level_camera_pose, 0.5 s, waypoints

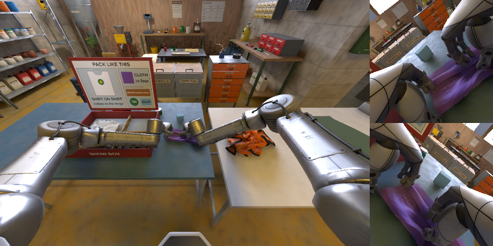R 14 632 560, -3 100 4, -21 -5 98, 19, tips 16 34 134, 24 68 135, 6 70 135, -11 65 132. L -109 632 562, 3 100 4, -21 4 -98, 54, tips 13 -17 134, 25 -88 135, 6 -88 135, -12 -88 131. Base. Head 0 42. Camera 649, 0 67 74, 100 0 0
R504658390497600504479495598019t500500500i500500500m500500500r500500500 L473658390503600504479504402054t500500500i500500500m500500500r500500500 B500500500 E500500

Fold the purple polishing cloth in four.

R504656393498600500479499598022t499496501i501503501m500502500r500504500 L473656393501600500479500402058t500503500
